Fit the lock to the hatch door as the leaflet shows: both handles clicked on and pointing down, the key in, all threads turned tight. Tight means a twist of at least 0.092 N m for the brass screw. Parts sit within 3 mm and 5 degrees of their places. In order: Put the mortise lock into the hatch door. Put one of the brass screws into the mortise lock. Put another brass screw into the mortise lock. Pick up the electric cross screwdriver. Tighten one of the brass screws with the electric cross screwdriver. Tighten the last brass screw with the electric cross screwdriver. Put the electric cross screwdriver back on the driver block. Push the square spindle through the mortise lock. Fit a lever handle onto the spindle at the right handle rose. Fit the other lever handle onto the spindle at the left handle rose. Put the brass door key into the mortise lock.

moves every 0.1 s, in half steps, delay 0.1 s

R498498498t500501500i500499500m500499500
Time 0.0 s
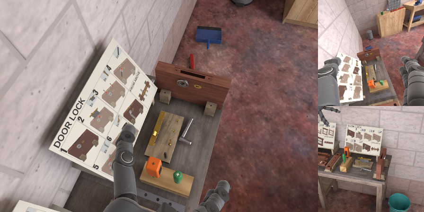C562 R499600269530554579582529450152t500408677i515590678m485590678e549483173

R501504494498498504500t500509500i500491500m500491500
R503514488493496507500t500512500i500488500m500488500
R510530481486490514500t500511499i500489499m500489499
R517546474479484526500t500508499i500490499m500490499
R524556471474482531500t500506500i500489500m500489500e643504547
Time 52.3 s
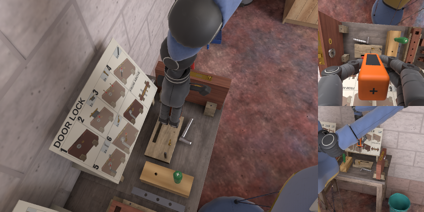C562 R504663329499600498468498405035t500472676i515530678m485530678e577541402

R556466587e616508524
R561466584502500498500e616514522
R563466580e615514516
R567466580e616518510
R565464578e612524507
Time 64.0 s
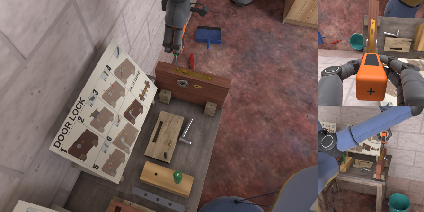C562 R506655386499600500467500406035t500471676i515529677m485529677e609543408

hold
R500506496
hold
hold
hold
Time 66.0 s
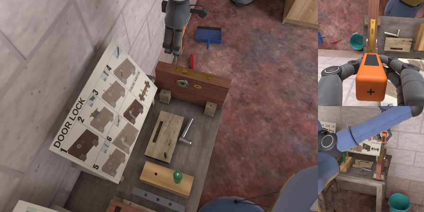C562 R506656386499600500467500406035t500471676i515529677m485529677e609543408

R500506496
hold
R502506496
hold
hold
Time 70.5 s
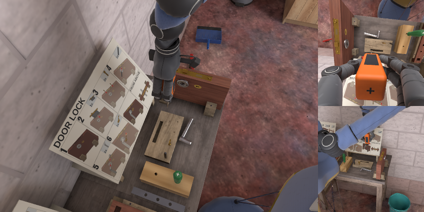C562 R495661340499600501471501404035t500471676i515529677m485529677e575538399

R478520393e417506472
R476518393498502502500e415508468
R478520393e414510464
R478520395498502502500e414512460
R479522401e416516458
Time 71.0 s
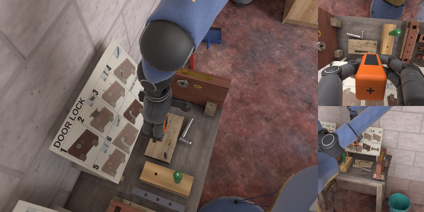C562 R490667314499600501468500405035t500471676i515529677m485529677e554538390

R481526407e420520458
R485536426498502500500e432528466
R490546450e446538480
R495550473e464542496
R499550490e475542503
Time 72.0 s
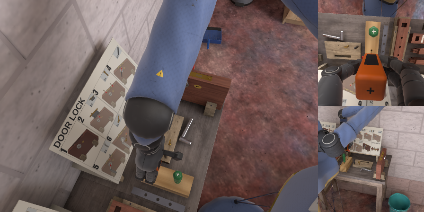C562 R485686292499600499467499406035t500471676i515529677m485529677e528550378

hold
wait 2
R500498496
hold
R500500496t500531488m500476492
R500502496
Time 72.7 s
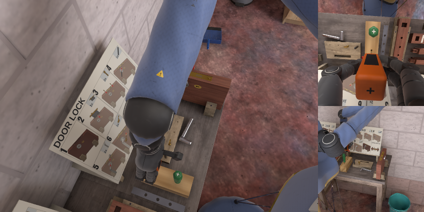C562 R485686292499600499467499406035t500471676i515529677m485529677e528550378

R501504494
R501504494
R500504496502500498500
R500506496
R498506496500500500500
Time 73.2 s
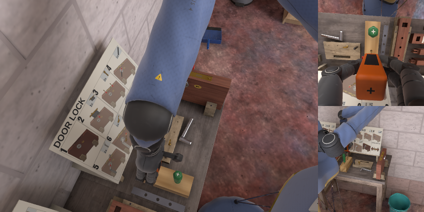C562 R485688291500600500467500406035t500471676i515529677m485529677e525552377

R500506496
R500504498
R500504498
R500502496
R500500496
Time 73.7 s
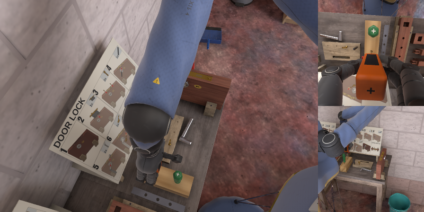C562 R485691291500600500467500406035t500471676i515529677m485529677e525554377

R500498496
hold
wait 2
R500502496
R500510496
R500522498
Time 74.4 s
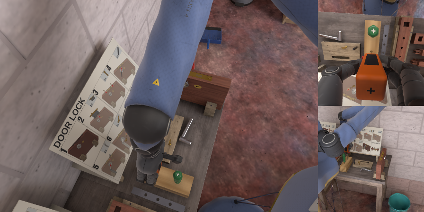C562 R485692291500600500467500406035t500471676i515529677m485529677e524555377

R498532498e490524501
R500538498
R502538496
R500530496
R500520498
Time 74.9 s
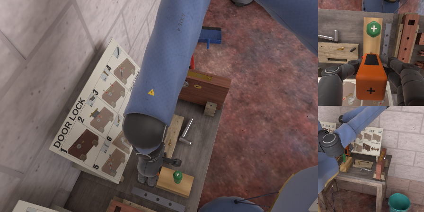C562 R485702291500600500467500406035t500471676i515529677m485529677e520563377

R500512498
R500506498t500523492i500482495m500482495
Rt500508498i500494499m500494499
Rt500499500i500501500m500501500
Rt500498500i500502500m500502500
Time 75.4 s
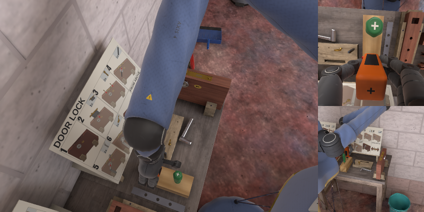C562 R485705291500600500467500406038t500470677i515530678m485530678e520565377

R500498496t500497500i500503500m500503500
Rt500497500i500504500m500504500
Rt500493500i500506500m500506500
Rm500504500
hold
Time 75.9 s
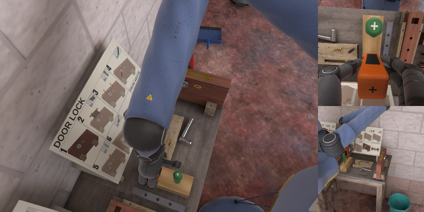C562 R485705291500600500467500406052t500462677i515536678m485536678e520565377

Rm500501500
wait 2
R500488498
R500474498
R500454496e516466502
R502434496e524448501
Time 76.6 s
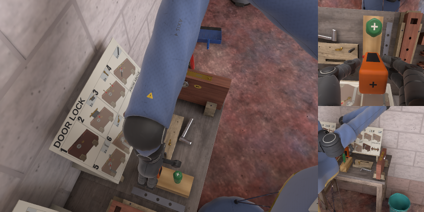C562 R485702291499600500467500406054t500461677i515537678m485537678e521561377

R502418496e532440502
R502412498t500505500i500496500m500496500e539440507
R507420509496494502500t500513500i500488500m500488500e557454527
R514438522489486505500t500513500m500488500e579470548
R522466539485476508500t500513500i500488500m500488500e601486568
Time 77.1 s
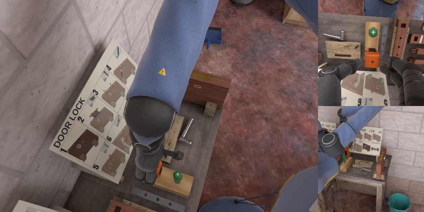C562 R485682292498600499469498405044t500466677i515533678m485533678e530548379

R528488550481470510500t500506500i500488500m500489500e617514586
R528504550479468512500t500506500i500495500m500495500e622544595
R525518547476466515500t500504500i500495500m500495500e628568596
R521528545476464519500t500508497i500495498m500495498e630582590
R519540545475462523500t500504498i500497499m500497499e633598582
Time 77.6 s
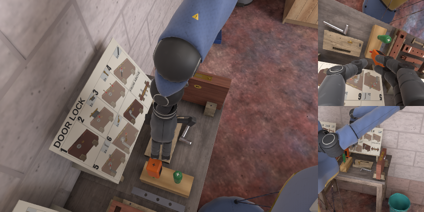C562 R492681305489597476501476403016t500481677i515519678m485519678e567557405

R513546542475460527500t500499500i500499500m500499500e635604572
R513554542474458531500t500497501m500501501e632608558
R511560542474458533500t500498501e625606547
R508566535474460533500e601602532
R505570525476464533500e576594521
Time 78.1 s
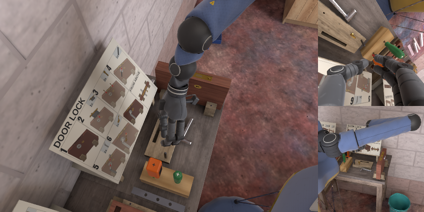C562 R496693316480585451541461417013t500482676i515517678m485517678e594579418

R503572510481472528500e541576511
R498572498488480521500
R495566487493490511500
R494556481
R496538483500500502500
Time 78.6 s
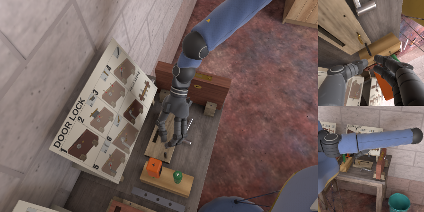C562 R495714318477571433567461436013t500481676i515517678m485517678e600601420

R499522490
R501510494
hold
hold
R498500496
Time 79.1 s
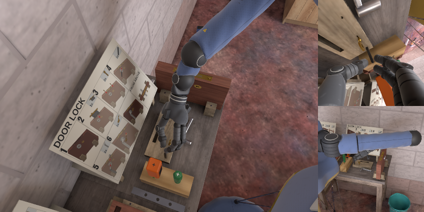C562 R495719316477570433567462436013t500481676i515517678m485517678e599603420

R497504492
R495510487
R494512485
R494514483500502500500
R494514481e486514498
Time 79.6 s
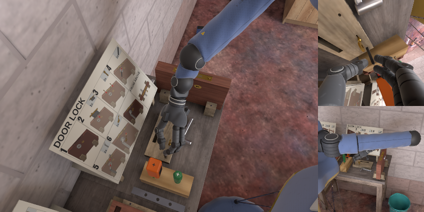C562 R494721314477570433567462436013t500481676i515517678m485517678e595606420

R496512483e486510498
R495510487e488510499
R497506490e494508499
R499502492e498506500
Re500502500
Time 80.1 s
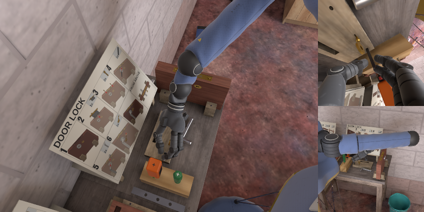C562 R492724311476570433566461436013t500481676i515517678m485517678e592607419

hold
hold
Rt500503500i500497500m500496500
Rt500504500i500496500
Rt500504500i500496500m500495500
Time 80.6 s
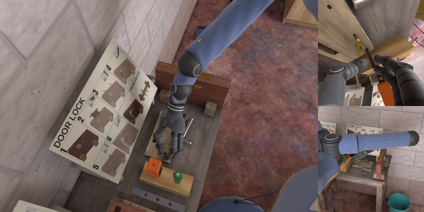C562 R492725311476570433566462436012t500482676i515516678m485517678e592607419

Rt500504500i500496500m500495500
Rt500504500i500496500m500495500
Rt500504500i500496500m500495500
Rt500499500i500499500m500499500
Rt500504498i500496498m500497498
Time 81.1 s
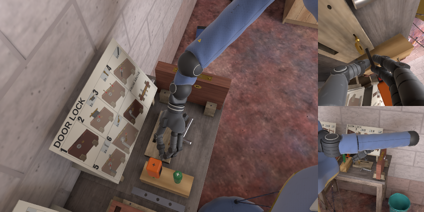C562 R492725311476570433566462436000t500488677i515512678m485509678e592607419

Rt500509496i500492497m500494497
Rt500513494i500491496m500492496
Rt500511495i500490496
Rt500511495i500489495m500495498
hold
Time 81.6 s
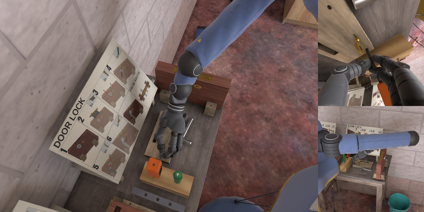C562 R493725311476570433566461436000t500490675i515511678m485504675e592607419

hold
R500494498t500510496
R500488498
R500478496
R500466496
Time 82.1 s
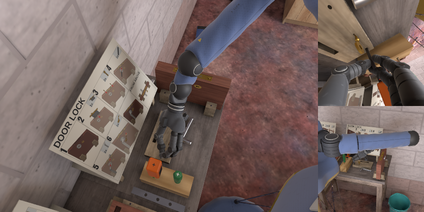C562 R493724311476570433566461436000t500490675i515511678m485504676e592607419

R500452502502500500500
R499440508508500497500e506450501
R499436522519500490500
R496436536532500484500
R496446548545500479500
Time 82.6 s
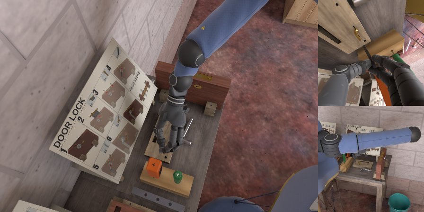C562 R493710315479578441564465432000t500491675i515511678m485504676e591590419

R497458556555502474500e402376460
R500470554558502473500e385392450
R503480547558502473500e374412441
R506492535555502476500
R509498527553502478500
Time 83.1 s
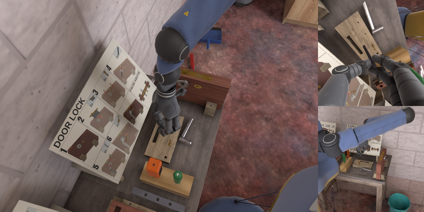C562 R493702330498599484558488419000t500491675i515511678m485504676e563565406

R510502521551502480500
R510504521551502480500
R510506521549502480500e361472395
R511504523549502480500
R513500528551502480500i500488495m500495498
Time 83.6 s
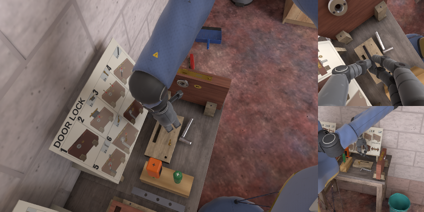C562 R496704338514596523556511418000t500491675i515511678m485504676e535556387

R516496534553500480500
R517496542550500482500e394514389
R519496546544502485500e410506389
R517500544536502488500e429496401
R514504538523500493500e449492418
